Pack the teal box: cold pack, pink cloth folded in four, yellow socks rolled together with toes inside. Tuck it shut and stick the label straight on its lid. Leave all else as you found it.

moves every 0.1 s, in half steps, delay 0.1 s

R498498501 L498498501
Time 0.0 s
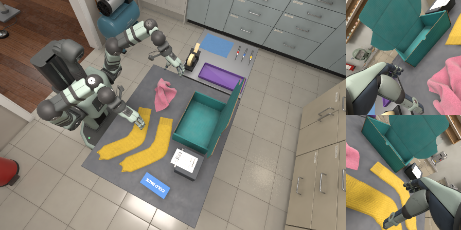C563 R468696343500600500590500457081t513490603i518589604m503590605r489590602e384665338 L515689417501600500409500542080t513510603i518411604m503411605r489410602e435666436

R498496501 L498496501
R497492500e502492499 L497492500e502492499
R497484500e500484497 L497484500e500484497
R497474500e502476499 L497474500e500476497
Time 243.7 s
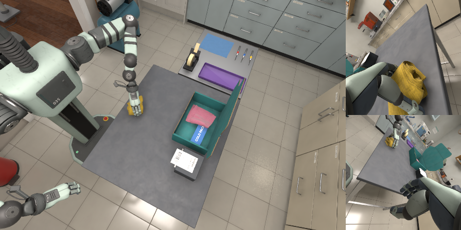C563 R413690261500600500582500558040t513513604i517566605m503565605r490566602e327634255 L461725378500600500473500596080t513514602i518412604m503412605r490412602e453655468

Lt500492502i500508500m500510500r500511500
Lt500491502i500508500m500510500r499511500
Lt500490501i500509500m500510500r499511500
Lt500489500i500510500m500511500r500511500
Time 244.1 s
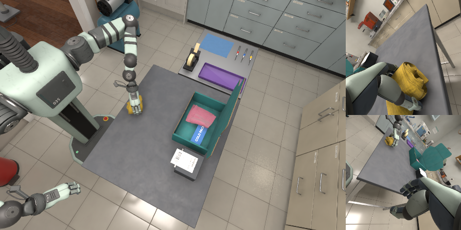C563 R413690261500600500582500558040t513513604i517566605m503565605r490566602e327634255 L461725378500600500473500596068t513505604i517424605m503425605r489426602e453655468

Lt500488500i500511500m500511500r500511500
Lt500489500i500511500m500511500r500511500
Lt500489500i500512500m500511500r500511500
Lt500489500i500512500m500512500r500511500
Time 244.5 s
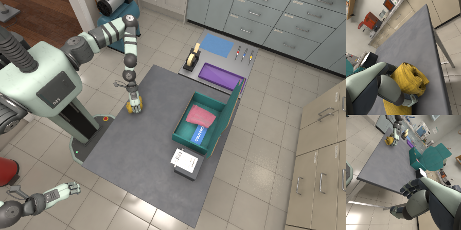C563 R413690261500600500582500558040t513513604i517566605m503565605r490566602e327634255 L461725378500600500473500596042t513492605i517437605m503438605r489439602e453655468

Lt500489500i500512500m500511500r500506500
Lt500489500i500506500m500505500r500506500
Lt500488500i500505500m500504500
Lt500497499i500504499r500505499
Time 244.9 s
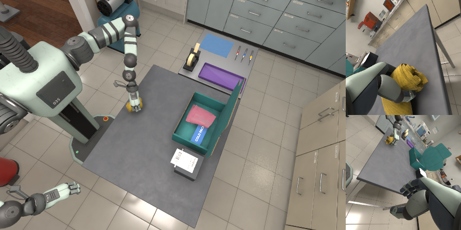C563 R413690261500600500582500558040t513513604i517566605m503565605r490566602e327634255 L461725378500600500473500596023t513483605i517447606m503448606r489448603e453655468

Lt501490497i500510497m500506498r500507499
Lt501483495i500514496m500508497r500509499
Lt502479494i499514495m501508497
Lt501481495i499512496
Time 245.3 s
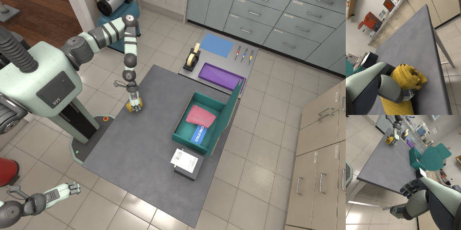C563 R413690261500600500582500558040t513513604i517566605m503565605r490566602e327634255 L461725378500600500473500596016t513481604i518452605m503452605r489454603e453655468

hold
Lm500505498r501504498
Lt501481495
Li499512496m500506498
hold
Lt501480495
Lm500506498
Lt501481495
Lr501503499
Lt501482496i500511496m500505498
R504496502 L498492501t501483496
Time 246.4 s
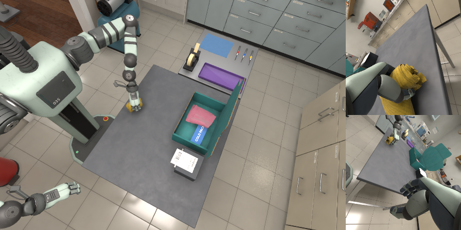C563 R413690261500600500582500558040t513513604i517566605m503565605r490566602e327634255 L461725378500600500473500596015t513480604i517453606m503454605r489455603e453655468

R517488500 L498476501i500510497e497500502
R532478500 L498456501t500484497
R544470501 L500434500500502500500t500485497
R549466500 L504416492500506500500i499509497r500503499
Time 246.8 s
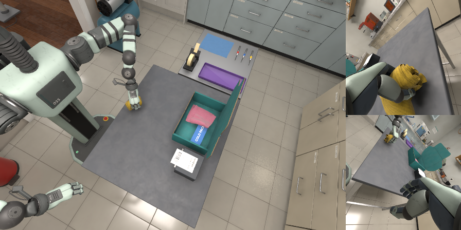C563 R417687260500600500582500558040t513513604i517566605m503565605r490566602e331631256 L461719378500600500473500596015t513481605i518453606m503454606r489455603e453655468

R544470501 L509412479500516500500t500486497
R530480501 L517420461500526500500t500487497i499508497m501504498
R514488500 L525430441500538500500t500487498m501504499
L528444429500546500500
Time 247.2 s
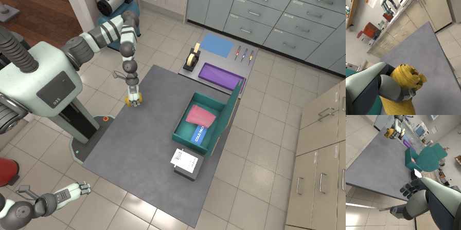C563 R426682260500600500582500558040t513513604i517566605m503565605r490566602e340624257 L464701372500600500486500599016t514482605i517453606m503454606r489455603e456648464

L531452422500550500500e551468413
L531458422500552500500e547472406
L534458423499552498500t498488498i500507498e540468396
L535458424499550498500t498489498
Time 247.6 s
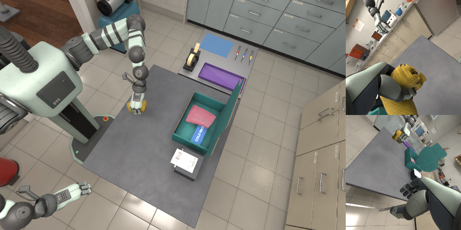C563 R426682260500600500582500558040t513513604i517566605m503565605r490566602e340624257 L470691355499600500524500597015t515482605i517453606m504454606r489455603e466641447

L533458425499550498500t498490498i500506498
L527464434502544499500t497491498
L520470449500534497500t497492499m500502499
L514478468499522498500i500505499
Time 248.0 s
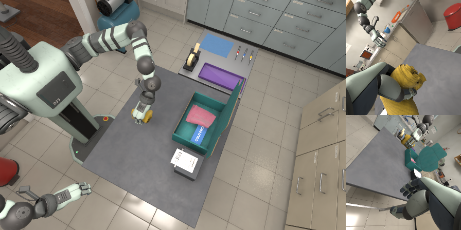C563 R426682260500600500582500558040t513513604i517566605m503565605r490566602e340624257 L477683340500600500555500584016t516482605i517453606m504454606r489456603e470632424

L506490488499512498500
hold
L501500504500500500500i500506498m500503499
hold
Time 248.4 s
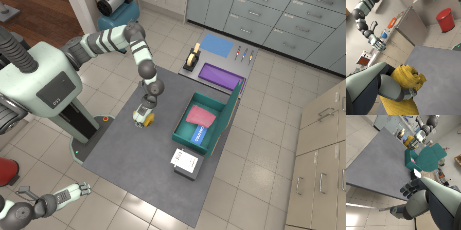C563 R426682260500600500582500558040t513513604i517566605m503565605r490566602e340624257 L478681337501600500561500579017t516483606i517453607m504454606r489456603e469628416

Lt497492499
Li500505499
hold
L498500504
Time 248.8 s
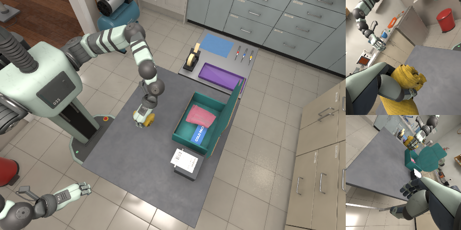C563 R426682260500600500582500558040t513513604i517566605m503565605r490566602e340624257 L478681337500600500561500579017t516483606i518453607m504454606r489456603e469628416

hold
L498500504
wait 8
B501501501
B505508505
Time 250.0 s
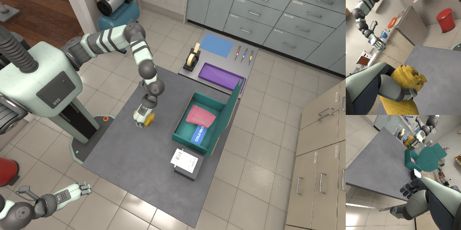C563 R426682260500600500582500558040t513513604i517566605m503565605r490566602e340624257 L478681337500600500561500579017t516484606i518453607m504454606r489456603e469629416

B511519512
B518531519
B524540526
B529549531
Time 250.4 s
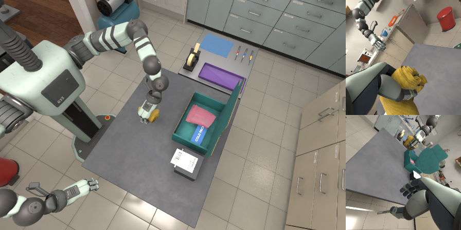C563 R436682265501600501580499560040t513513604i517566605m503565605r490566602e351624260 L485681344501600500558499581017t516484606i518453607m504454606r489456603e475629423

B531553534
B532555535
B531553534
B529550532
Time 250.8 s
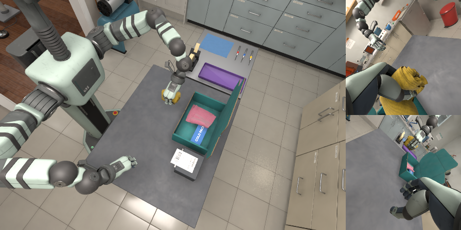C563 R470682287500600500574500568040t513513604i517566605m503565605r490566602e384624273 L512682370500600500550500587017t515484606i518453607m504454606r489456603e492629447

B525543527
L494498499500500500500 B520534522
L493496497 B514524515
B507511508
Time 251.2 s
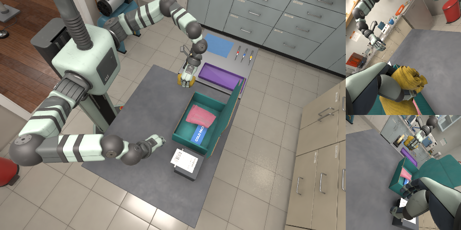C563 R495682309500600500568500574040t513513604i517566605m503565605r490566602e411624287 L531682395500600500543500590017t514484606i518453607m504454606r489456603e504629470

hold
hold
hold
hold
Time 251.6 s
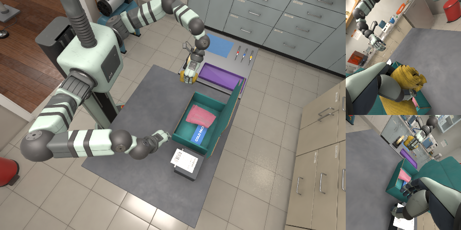C563 R498682311500600500567500575040t513513604i517566605m503565605r490566602e415624289 L532681398500600500542500591017t514484606i518453607m504454606r489456603e506629473

hold
hold
hold
hold
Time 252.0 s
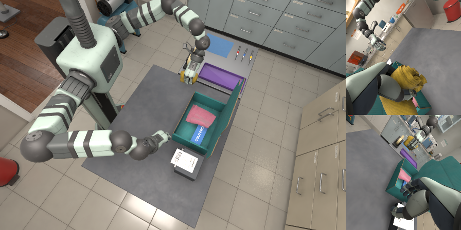C563 R499682311500600500567500575040t513513604i517566605m503565605r490566602e416624289 L533681398500600500541500591017t514484606i518453607m504454606r489456603e506629473

hold
hold
hold
hold
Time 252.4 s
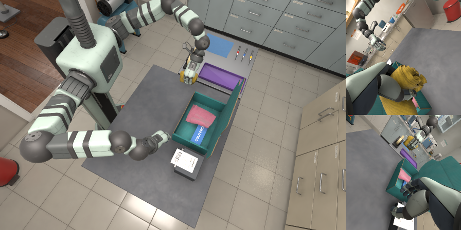C563 R499682311500600500567500575040t513513604i517566605m503565605r490566602e415624289 L533681398500600500542500591017t514484606i518453607m504454606r489456603e506629473

hold
hold
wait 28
L502500482499500498500
L507502458498500497500
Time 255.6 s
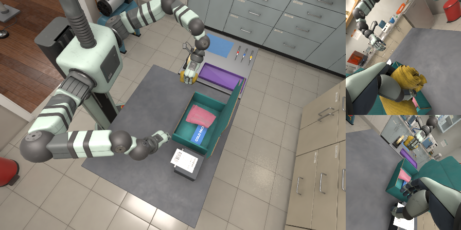C563 R499682311500600500567500575040t513513604i517566605m503565605r490566602e415624289 L533681398500600500542500591017t514484606i518453607m504454606r489456603e506629473

L513504428498500494500
L519506406497500492500
L522506392497500492500
L521506390497500492500
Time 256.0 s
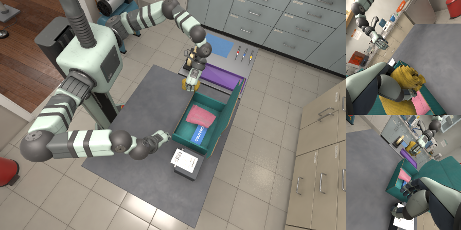C563 R499682311500600500567500575040t513513604i517566605m503565605r490566602e415624289 L536682384503600498542500591017t514484606i518453607m504454606r489456603e508628460

L519508389496500491500
L518516394496500491500
L512538406495500493500
L503560424497500495500
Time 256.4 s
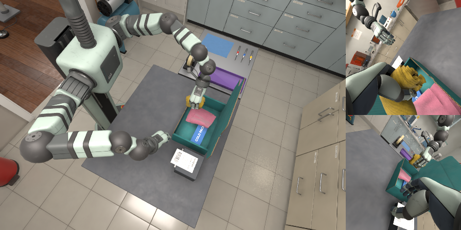C563 R499682311500600500567500575040t513513604i517566605m503565605r490566602e415624289 L541685360509600497542500591017t514484606i518453607m504454606r489456603e505631435

L495580447e487564436
L489588466e492564457
L487586478e497558471
L487574485499500498500e494550477
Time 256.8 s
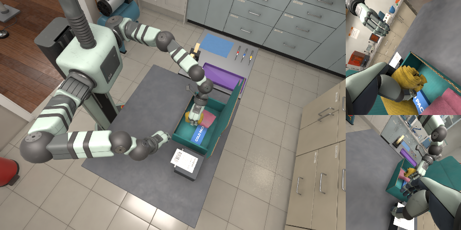C563 R499682311500600500567500575040t513513604i517566605m503565605r490566602e415624289 L540701346510599496542500591017t514484606i518453607m504454606r489456603e502643421

L490566490e491546480
L491558494e491544480
L492548496
L493540497
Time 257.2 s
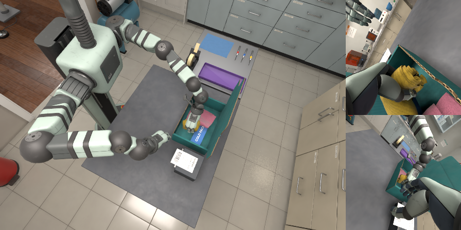C563 R499682311500600500567500575040t513513604i517566605m503565605r490566602e415624289 L539715343511599495542500591017t514484606i518453607m504454606r489456603e501652417

L496522501499500498500
L495506503
hold
Lr500501500
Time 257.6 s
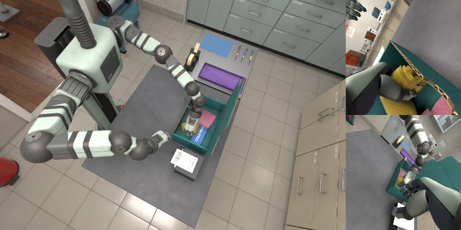C563 R499682311500600500567500575040t513513604i517566605m503565605r490566602e415624289 L539721342511599495542500591017t514484606i518453607m504454606r489456602e500656416

hold
hold
Lr501502499
L497496507
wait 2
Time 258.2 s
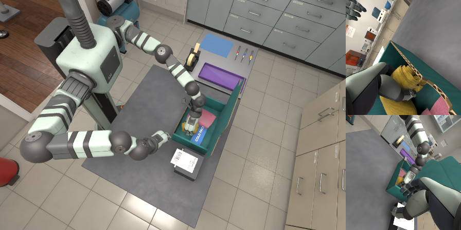C563 R499682311500600500567500575040t513513604i517566605m503565605r490566602e415624289 L539721342511599495542500591017t514484606i518453607m504454606r489456603e500656416

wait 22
Lr500501499
Lt498497500i500497501m499495501r499494502
Lt498511501i501478502m499481503r499480503
Lt499521499i500467500m500465500r499463501
Lt499522497i499466497m500466497r500469499
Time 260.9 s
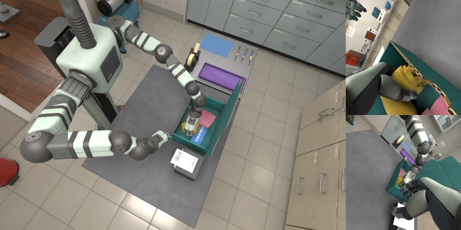C563 R499682311500600500567500575040t513513604i517566605m503565605r490566602e415624289 L539721343511599495542500591036t513490607i518441609m503442609r488443605e500656417

Lt500516497i499477496r502481498
Lt500507498i500490497r501490497
Li500497499r501493498
Rt500501500m500499500r500499500
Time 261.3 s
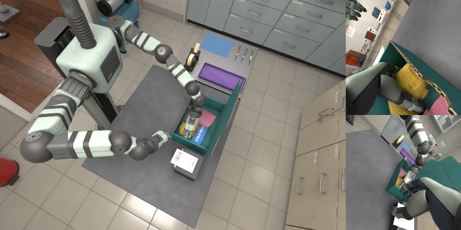C563 R499682311500600500567500575040t513513604i517566605m503565605r490566602e415624289 L539721343511599495542500591080t513509604i518415606m503414605r489416603e500656417

R505484504503506500500t500502500m500500501r500498500 L496482505
R515466504508514501500t500507499i500497500m500499500 L496462505
R529442504517526503500t500501500i500498500m500499500 L496434505
R539422504522538504500t500503500i500498500m500498499 L496416505500498500500t500496501m500502501r500501500
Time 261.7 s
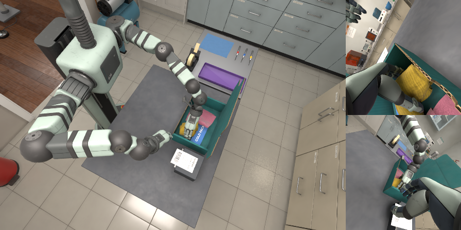C563 R501677311500600505572497569035t513517604i517564605m503565605r490565602e416623289 L539716343511599495542500591080t513509604i518415606m503414605r490412602e501653417

R545408505526544506500t500498500m500499500 L497414517500482503500t500492501i500502500m500505500r500504500
R547404504526546506500t500498500 L496426532499462506500t500489501i500506500m500509500r500507500
R549404507526544506500 L496450547499446506500t500489500i500508500m500510500r500510500e538482593
R549404507526544506500 L496472554498438504500t500491500i500506499m500511500r500511500e535504595
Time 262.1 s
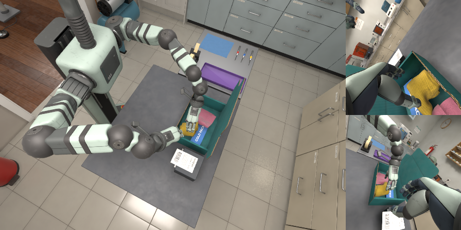C563 R511658312500597523590490542035t513515604i517563605m503564605r490565602e419619292 L538699346510599497524501597067t513499605i517420607m503420605r490418602e505642427

R552406508529546507500 L496484557496432505500t500497500i500506499m500505500r500505500e528514588
R555412508529546507500 L495488555497432507500t500497500i500502500m500504500r500504500
R562426512526544506500 L496488554497432507500i500504500r500504500
R569440522522540504500 L496490554497432507500i501500500m500501500
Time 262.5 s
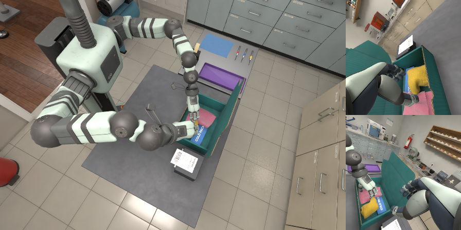C563 R523639314507590542599489508036t513515604i517563605m503564605r490565602e426614297 L538696358507600499475502597054t513493605i517426606m503428605r490426602e511643446

R574460529520534503500 L496490554497432507500t500501500i500499500r500501500
R577476534517528503500 L497490556497430507500t500499500i500501500r500501500
R580490537514524502500 L500498559497434507500t500496500m500502500
R580498537511522502500 L502510562499440506500t500489499i500506499m500503499
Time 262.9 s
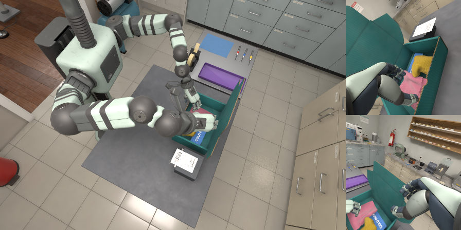C563 R540631320515584552598493483036t513515604i517563605m503564605r490565602e438610305 L538695370503600500431502573052t513493605i518427606m503429605r490429602e511641453

R578500538511520502500 L504522554501460504500t500501500i500500499m501500500e499494516
R579502540511518502500 L503528539500482503500t500503500i500501500m500499500
R579504540511520502500 L502522523i500499500
R577504536511520502500 L501510512
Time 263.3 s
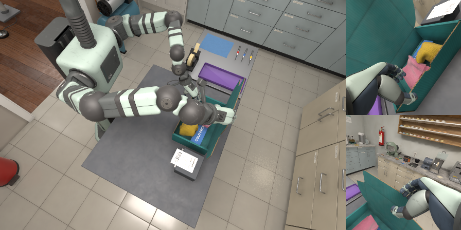C563 R558631327521580556595497469036t513515604i517563605m503564605r490565602e453612317 L539699379500600500416500554048t513490605i518429605m503430605r490429602e511639457

R563502531508516501500 L498500504500500500500t500501500
R545502522508512501500
R522500514504508499500
R503498505
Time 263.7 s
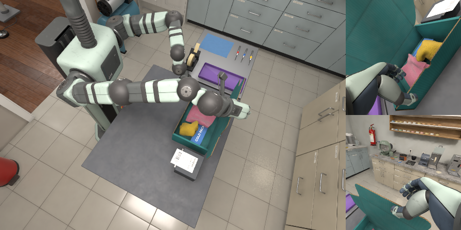C563 R571632334526577559591501459036t513515604i517563605m503564605r490565602e469619334 L539700380500600500416500554049t513492605i518430605m503429605r490429602e511640458

hold
hold
hold
hold
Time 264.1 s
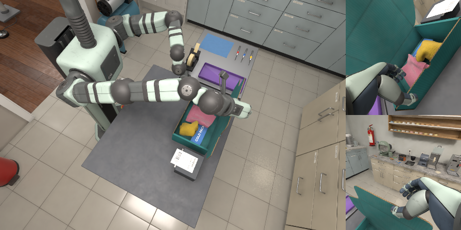C563 R571631334527577558591500458036t513515604i517563605m503564605r490565602e470620336 L539700380500600500416500554049t513492605i518430605m503429605r490429602e511640458

L500500500
R491502501 L500500497
hold
hold
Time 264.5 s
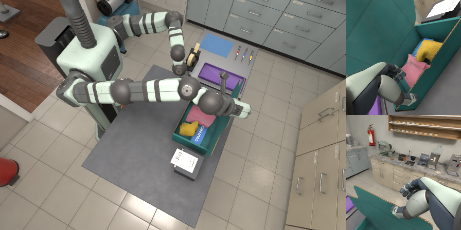C563 R571632334527577558591500458036t513515604i517563605m503564605r490565602e470620336 L539700380500600500416500554049t513492605i518430605m503429605r490429602e511640458

R492500503
hold
Lt500501500i500499500
Lt500504500i500495501m500498500r500499500
Lt500510500i500492501m500492501r500495501
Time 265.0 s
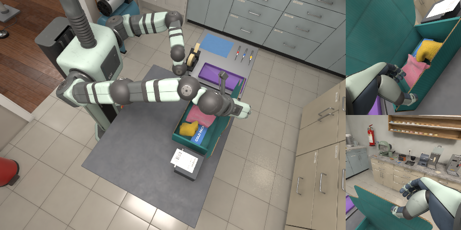C563 R571632334527577558591500458036t513515604i517563605m503564605r490565602e469620335 L539700380500600500416500554049t513492605i518430605m503429605r490429602e511640457

Lt500514500i500486500m500486501r500489501
Li500487499m500485500r500487500
Lt500510498i500491498m500489499r500486499
Lr500492499
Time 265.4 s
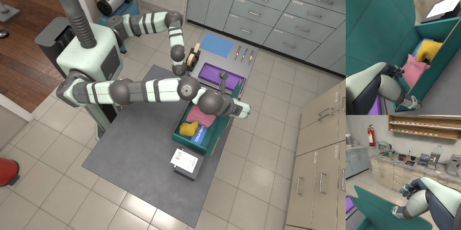C563 R571632334527577558591500458036t513515604i517563605m503564605r490565602e469620335 L539700380500600500416500554077t513505605i518415605m503416606r490419603e511640457

Lr500495499
hold
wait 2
Lt500493501i500501500m500502500r500502500
Lt500490501i500504500m500506500r500506500
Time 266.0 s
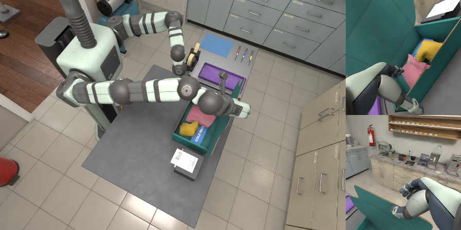C563 R571632334527577558591500458036t513515604i517563605m503564605r490565602e469620335 L539700380500600500416500554080t512511603i518414605m503411605r490410602e511640457

Lt500488501i500507500m500509500r500509500
Lt500488500i500507499m500511500r500510500
Lt500488500m500511500r500511500
Lt500494500i500505499m500511500r500511500
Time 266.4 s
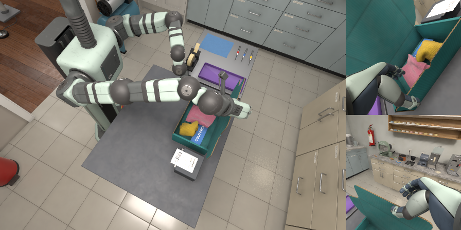C563 R571632334527577558591500458036t513515604i517563605m503564605r490565602e469620335 L539700380500600500416500554064t513498604i517423606m503420605r490419602e511640457

Lt500494500i500507500m500511500r500511500
Lt500495500i500505500m500505500r500505500
Li500505500m500504500r500504500
Lt500501500i500501500m501500500
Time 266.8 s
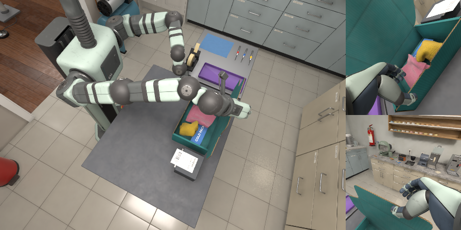C563 R571632334527577558591500458036t513515604i517563605m503564605r490565602e469620335 L539700380500600500416500554045t513489604i517430605m503432605r490432602e511640457

Lt500496500i500503500m500502500
Lt500499500i500502500m500501500
Lt500498500
Lt500492499i500505499m500503499
R494502502 L498502501t500499500i500502500m500502500r500502500
R494512502e507510503 L497510502m500501500r500503500
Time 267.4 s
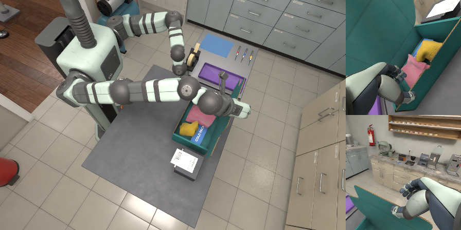C563 R571632334527577558591500458036t513515604i517563605m503564605r490565602e469620335 L539700380500600500416500554038t513485604i517434605m503435605r490433602e511640457

R494524502 L497520502t500497500i500502500m500501500r500503500
R495538503 L497530500t500500501i500502500m500501500r500501500
R494544502 L497536500t500498500r500501500
R493540500 L497532500t500502500
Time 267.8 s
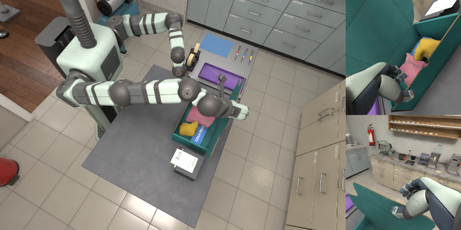C563 R571636334527577558591500458036t513515604i517563605m503564605r490565602e469620333 L539704380500600500416500554033t513482604i517437605m503436605r490436602e512642457

R493528500t500501500i500499500m500498500r500498500 L498524501t500498500i500502500m500501500r500502500
R492514503t500504500i500496500m500495500r500496500 Lt500496500i500505500m500504500r500505500
R493504505r500496500 L497502502m500504500
Rt500504500i500496500m500495500r500496500 Lt500495500i500505500m500504500r500505500
